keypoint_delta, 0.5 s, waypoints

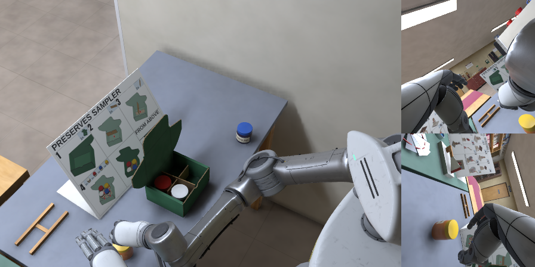R -204 1243 694, -7 81 59, -99 -11 3, 35, tips 13 15 134, 17 86 135, 7 47 80, -11 43 71. L -240 1098 549, -41 77 49, 49 64 -59, 104, tips 8 16 130, 25 -119 131, 6 -119 132, -11 -120 128. Base. Camera 1354, 0 76 66, 100 0 0

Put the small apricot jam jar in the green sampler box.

R475510484495479526504490513t500500500i500499500r500500499 L500500500t500499500i500499500 B500500500
